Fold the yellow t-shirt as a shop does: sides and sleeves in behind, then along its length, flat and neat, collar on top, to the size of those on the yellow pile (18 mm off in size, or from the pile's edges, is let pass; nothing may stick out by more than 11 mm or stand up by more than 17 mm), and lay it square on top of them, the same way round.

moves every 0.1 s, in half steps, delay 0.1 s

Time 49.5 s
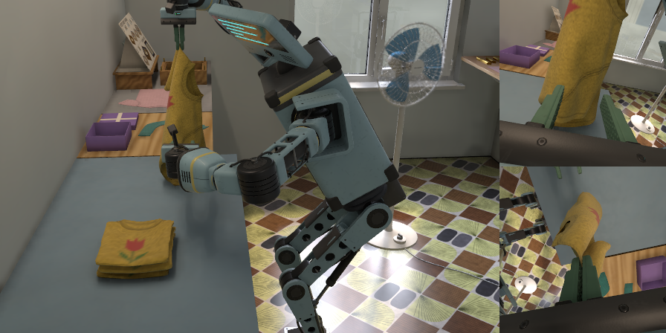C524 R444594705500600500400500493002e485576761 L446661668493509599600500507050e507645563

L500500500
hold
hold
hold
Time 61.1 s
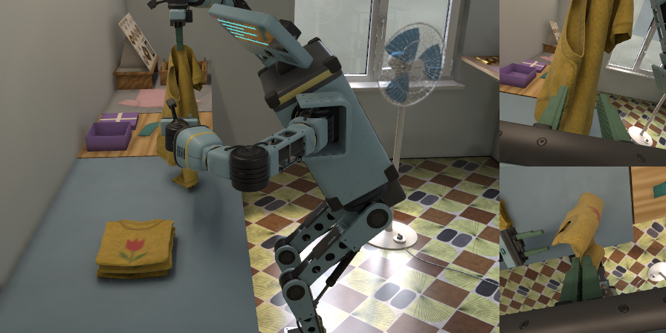C524 R444594705500600500494500600002e488573760 L446641677494504600600500506040e501638566

L498492512502490500500
L498488516502486500497
L496486520502482500500
L497486522504480502500
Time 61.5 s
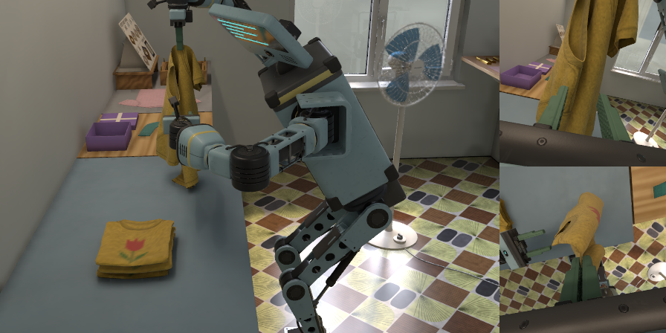C524 R444594705500600500494500600002e488573760 L445640679487503599599500513038e501638565

L495486526504478502500
L495490526504478502500
R500500500 L495494528502486500500
L495498528500492500497
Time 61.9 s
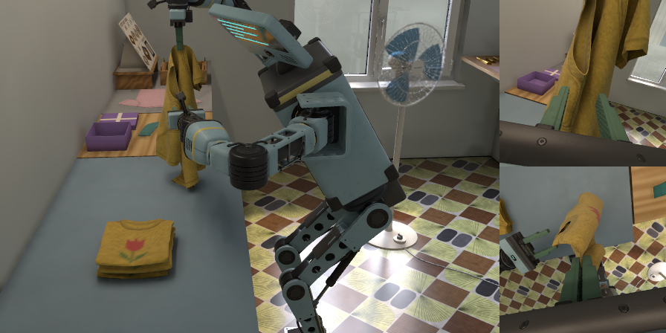C524 R444594705500600500494500600002e488573760 L444637684471500596596500529037e500637566

L493498528
L493500528
L491500524
L492500520
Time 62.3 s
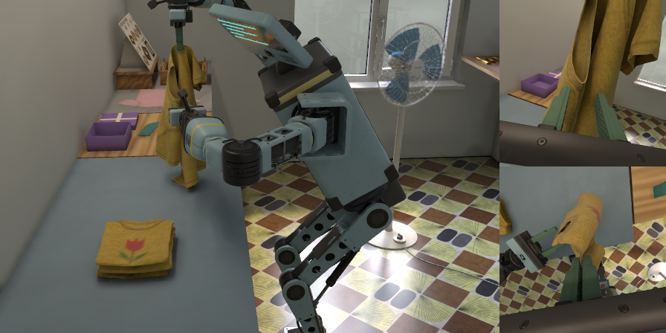C524 R444594705500600500494500600002e488573760 L443637690468500595595500532034e495636570

L494500514
L496500510500500500497
hold
hold
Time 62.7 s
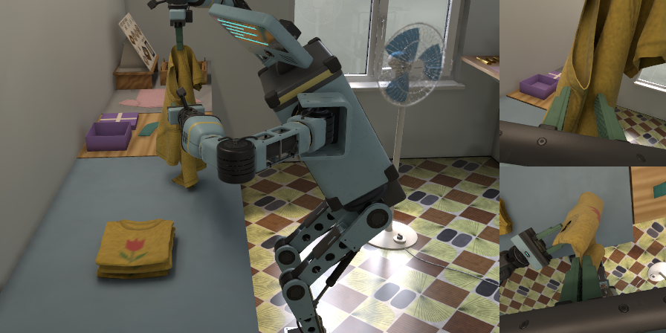C524 R444594705500600500494500600002e488573760 L441637694468500595595500532033e492636573

hold
hold
hold
L500500500500500500503
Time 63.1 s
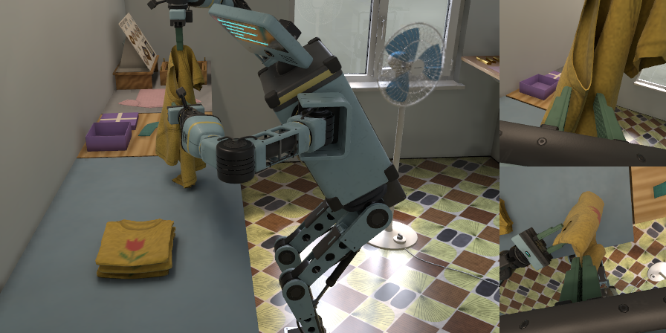C524 R444594705500600500494500600002e488573760 L441637694468500595595500532031e492636573

hold
L500500500500500500497
hold
hold
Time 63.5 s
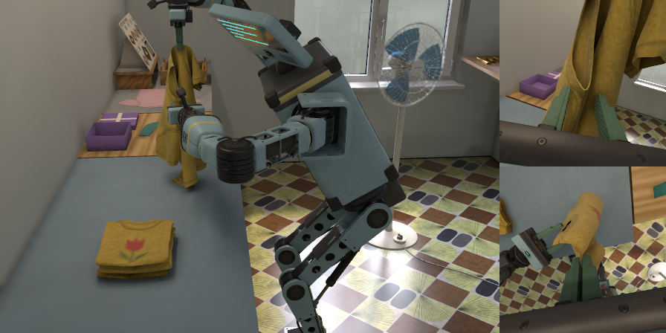C524 R444594705500600500494500600002e488573760 L441637694468500595595500532034e492636573

hold
hold
hold
hold
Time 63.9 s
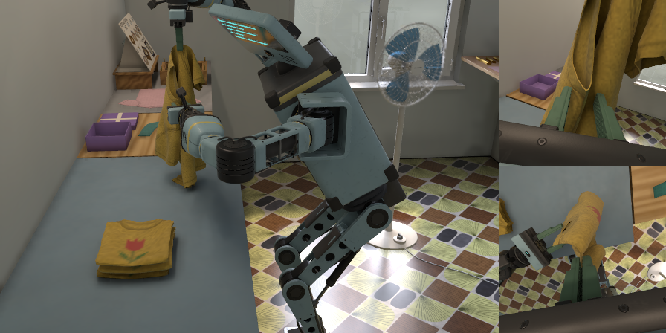C524 R444594705500600500494500600002e488573760 L441637694468500595595500532031e492636573

L500500500500500500503
hold
L500500500500500500497
hold
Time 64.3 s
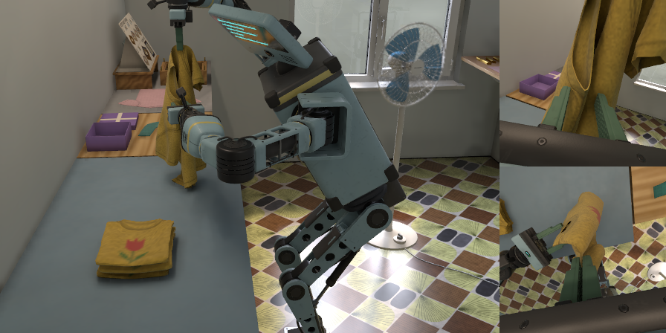C524 R444594705500600500494500600002e488573760 L441637694468500595595500532034e492636573

hold
hold
hold
hold
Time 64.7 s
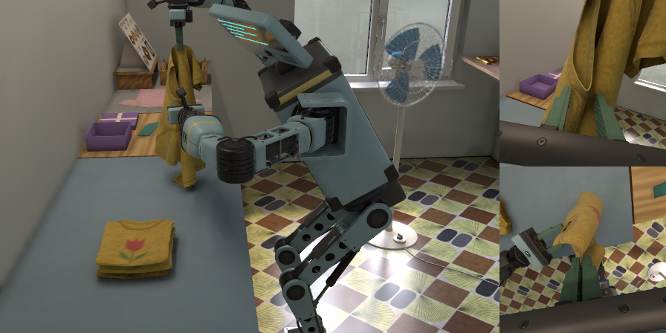C524 R444594705500600500494500600002e488573760 L441637694468500595595500532031e492636573

L500500500500500500503
hold
L500500500500500500497
hold
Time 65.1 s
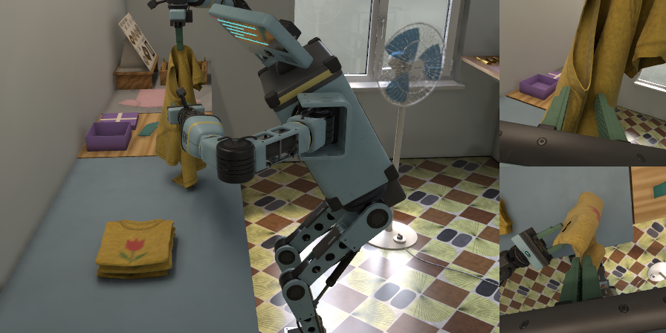C524 R444594705500600500494500600002e488573760 L441637694468500595595500532034e492636573

hold
hold
hold
hold
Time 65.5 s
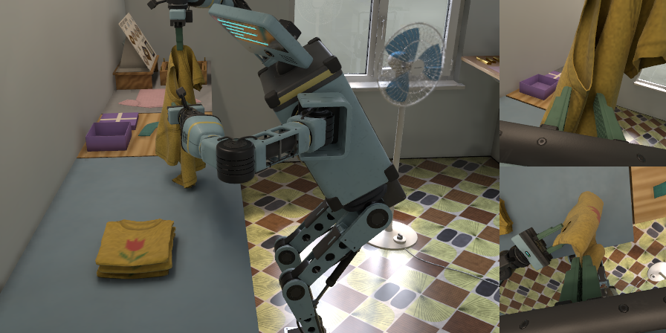C524 R444594705500600500494500600002e488573760 L441637694468500595595500532031e492636573

hold
L500500500500500500503
hold
L500500500500500500497
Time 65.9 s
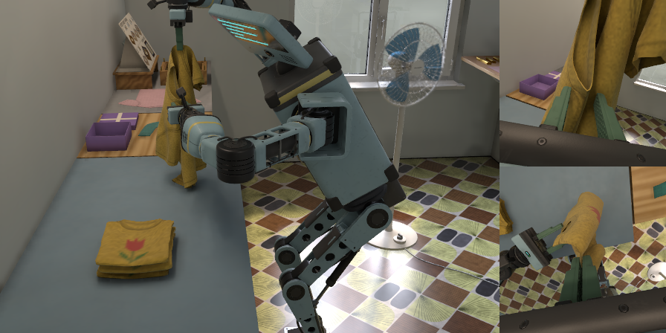C524 R444594705500600500494500600002e488573760 L441637694468500595595500532034e492636573

hold
hold
hold
hold
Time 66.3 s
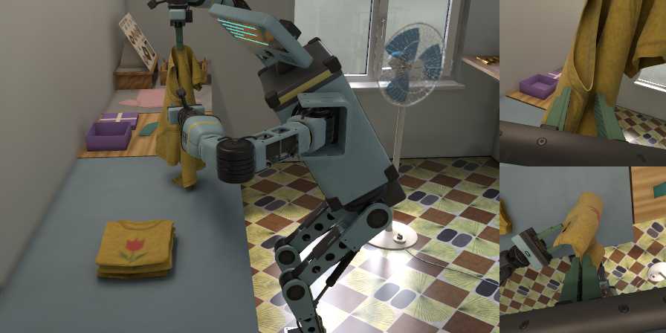C524 R444594705500600500494500600002e488573760 L441637694468500595595500532031e492636573

hold
L500500500500500500503
hold
L500500500500500500497
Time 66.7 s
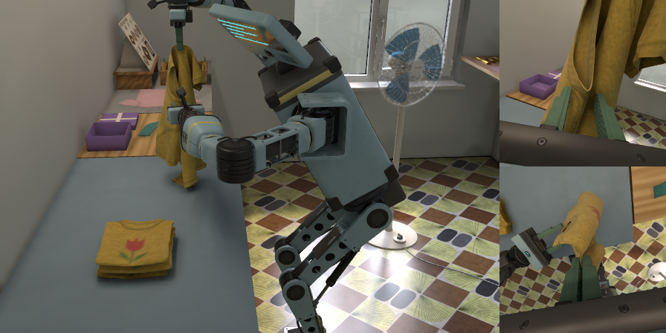C524 R444594705500600500494500600002e488573760 L441637694468500595595500532035e492636573

hold
hold
hold
hold
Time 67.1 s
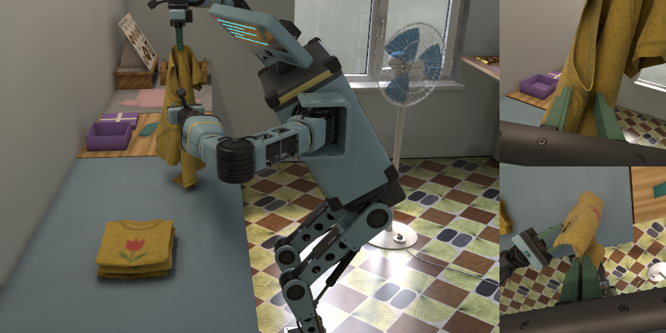C524 R444594705500600500494500600002e488573760 L441637694468500595595500532032e492636573

hold
L500500500500500500503
hold
L500500500500500500493
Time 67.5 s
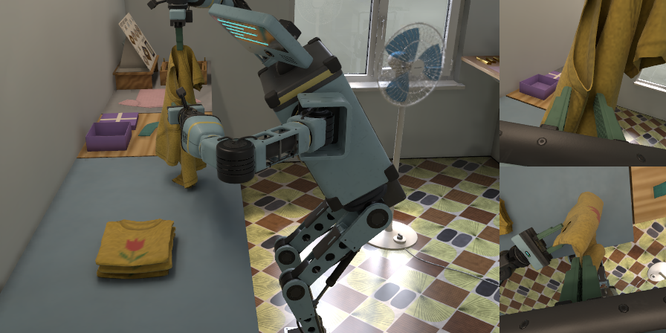C524 R444594705500600500494500600002e488573760 L441637694468500595595500532035e492636573

L500502500
L500504502502500500490
L500508502502500500490
L498512502
